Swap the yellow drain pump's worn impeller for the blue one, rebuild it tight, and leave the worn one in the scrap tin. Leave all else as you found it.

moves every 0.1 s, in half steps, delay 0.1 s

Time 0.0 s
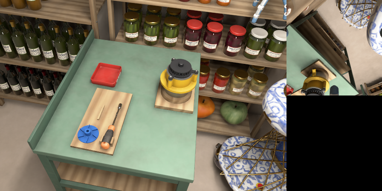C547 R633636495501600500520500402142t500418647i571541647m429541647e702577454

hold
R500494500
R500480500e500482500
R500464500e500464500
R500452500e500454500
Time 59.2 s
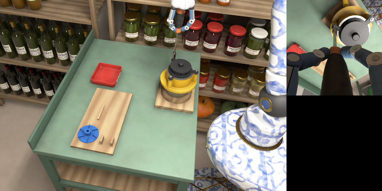C547 R539638470499600498498498400019t500485646i516510646m485509647e591564408

R502500501500566500500
R500502500500542500500
R500504500500516500500
R500506500
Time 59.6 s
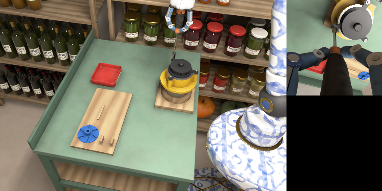C547 R540638470498600498467498406019t500485646i516510646m485509647e591563407

R500506500
R500504500
R500504500
R500504500
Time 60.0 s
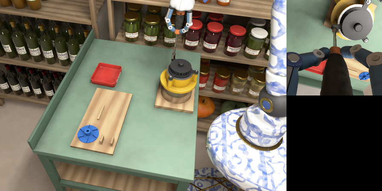C547 R540639470498600498467498406019t500485646i516510646m485509647e591563408

R500498500
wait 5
R500492500
R500488500500506500500
R500488500500530500500
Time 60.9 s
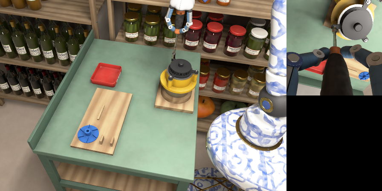C547 R539638470498600499465498406019t500485646i516510646m485509647e591563407

R501494498500556500500
R503498500500568500500
R502498501500566500500
R502498501500542500500
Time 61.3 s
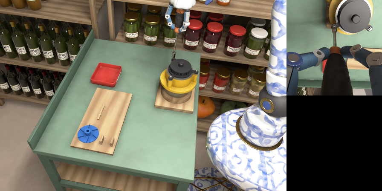C547 R540637470498600500429498430019t500485646i516510646m485509647e590563406

hold
R500500500
hold
R500500500500500500500
R501502498
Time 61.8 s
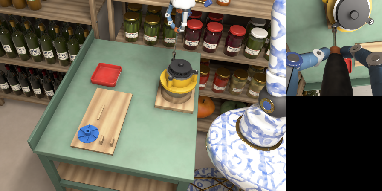C547 R540637470498600500424498435019t500485646i516510646m485509647e590563406

R503504500
R502506501
R502506501t501512494i474490485m527491484
R500506500
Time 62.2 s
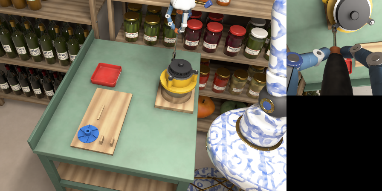C547 R540639470498600500424498435019t500485646i516510646m485509647e590563406

R501504498
R501504498
R500504500
R500498500
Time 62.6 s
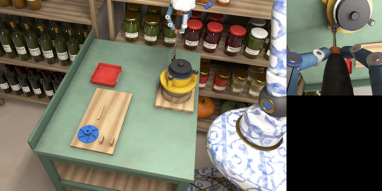C547 R540639470498600500424498435019t500485646i516510646m485509647e590563406

hold
hold
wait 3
R500484500500522500500
R500468500500548500500
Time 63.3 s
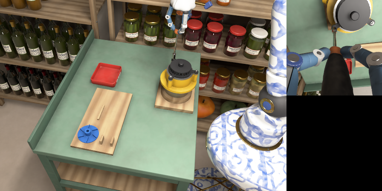C547 R540639470498600500423498436019t500485646i516510646m485509647e590563406

R503464497499580502500
R507470495497602500500
R514482489496614499500
R522492482496616499500
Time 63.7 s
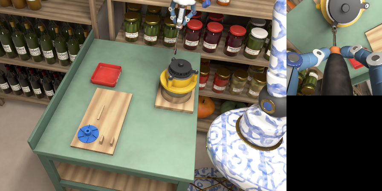C547 R541632469498600500400498493019t500485646i516510646m485509647e590562403

R529498480497616500500
R532500480498616499500
R530502478498616499500
R528502479498616499500
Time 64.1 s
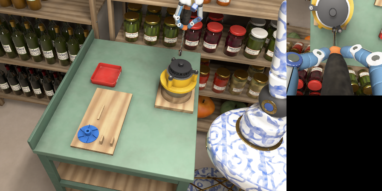C547 R547632465499600500429499570019t500485646i516510646m485509647e594560397

R529500480498616499500
R529500480498616499500
R530500478498616499500
R530500478498616499500
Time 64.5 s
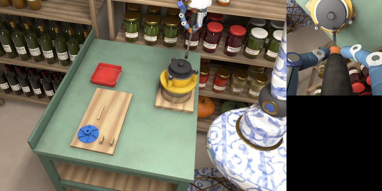C547 R553633460500600500506500600019t500485646i516510646m485509647e598559392

R530500478498616499500
R529502480498616499500
R528500479500612497500t501511494
R526500480501604498500
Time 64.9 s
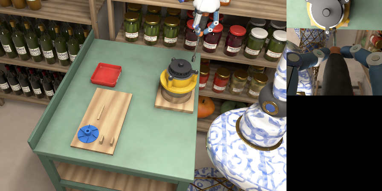C547 R560633456501600499579500562019t500485646i516510646m485509647e602558388

R520500485501580498500
R513500493500552497500
R505498497498524499500
R501500498500508500500
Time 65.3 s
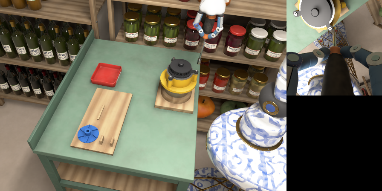C547 R564633453502600499599498515019t500485645i516510646m485509647e604558385

hold
hold
R489514488
R482528478
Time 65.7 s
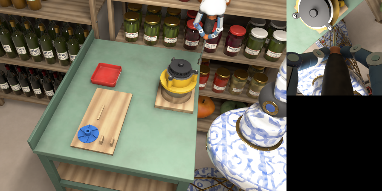C547 R563633453502600499599498514019t500485645i516510646m485509647e605557385

R484528482
R493520492500492500500
R500516500500452500500
R503514500501408498500
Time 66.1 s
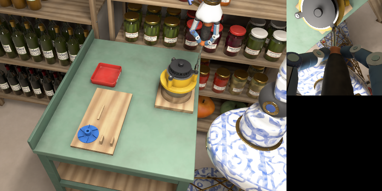C547 R561639450502600499598498520019t500485645i516510646m485509647e604557385

R501508498501384498500
R501504498498378499500
R502504501498378499500
R502502501500378500500t501511495m527492484
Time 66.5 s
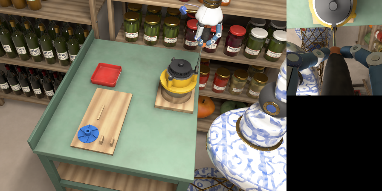C547 R561640450502600501551498586019t500485645i516510646m485509646e605557384

R502502501500376500500
R502504501501376498500
R502504501501378498500
R500502500500378500500
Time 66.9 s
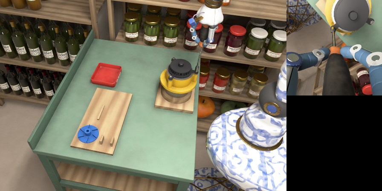C547 R561640450500600503465497594019t500485645i516510646m485509646e607557383

R500502503500378500500
R500504503501378498500
R499502502501376498500
R499502502501376498500
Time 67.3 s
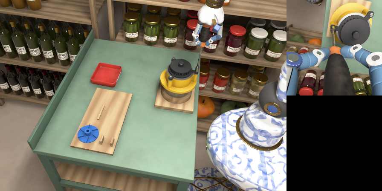C547 R561640450498600502405497531019t500485645i516510646m485509646e607557384

R499504502501378498500
R499502502501378498500
R499502502500378497500
R499504502501376498500
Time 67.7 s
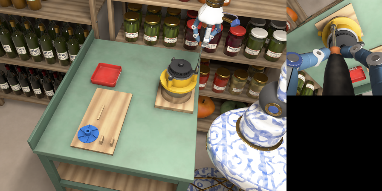C547 R561640450497600500416498445019t500485645i516510646m485509646e606557385

R499502502500376500500
R498502499500386500500
R497496500500428500500
R500488500500480500500
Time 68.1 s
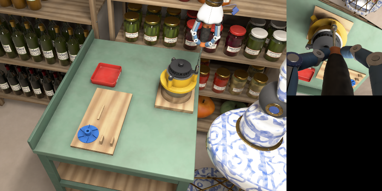C547 R561640450498600498484498401019t500485645i516510646m485509646e605558385

R502488501500544500500
R502492501500594500500
R500496500500618500500
R501498498499624502500
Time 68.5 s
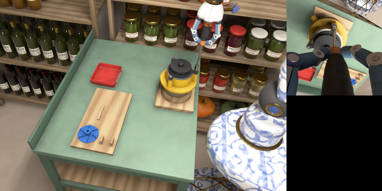C547 R561638451498600499447498415019t500485645i516510646m485509646e606557385

R501498498500622503500
R501498498500622500500
R501500498500622500500
R501500498499622502500
